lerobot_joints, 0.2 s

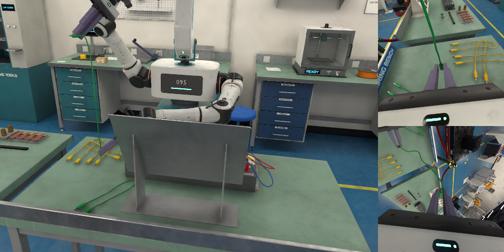R joints 155 25 -107 67 -90 116 -44, 473 -319 587, 50 -51 -70, 71 -22 67, 13. L joints 82 -2 -86 67 -77 45 -30, 491 -257 123, 2 -77 -64, -100 -2 0, 16. Torso joints 355. Base. Camera 1542 287 725, -91 -16 -39, -18 98 3
{"right_j1.pos": 155.4, "right_j2.pos": 25.5, "right_j3.pos": -107.4, "right_j4.pos": 66.6, "right_j5.pos": -90.3, "right_j6.pos": 115.5, "right_j7.pos": -44.3, "right_grip.pos": 10, "left_j1.pos": 82.0, "left_j2.pos": -1.8, "left_j3.pos": -85.9, "left_j4.pos": 66.7, "left_j5.pos": -76.6, "left_j6.pos": 44.8, "left_j7.pos": -29.9, "left_grip.pos": 12, "t1.pos": 355.1, "forward.pos": 0.0, "left.pos": 0.0, "turn_left.pos": 0.0}

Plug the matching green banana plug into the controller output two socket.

{"right_j1.pos": 155.4, "right_j2.pos": 25.5, "right_j3.pos": -107.4, "right_j4.pos": 66.6, "right_j5.pos": -90.3, "right_j6.pos": 115.5, "right_j7.pos": -44.3, "right_grip.pos": 0, "left_j1.pos": 82.0, "left_j2.pos": -1.8, "left_j3.pos": -85.9, "left_j4.pos": 66.7, "left_j5.pos": -76.6, "left_j6.pos": 44.8, "left_j7.pos": -29.9, "left_grip.pos": 0, "t1.pos": 355.2, "forward.pos": -0.2, "left.pos": 0.0, "turn_left.pos": 0.0}
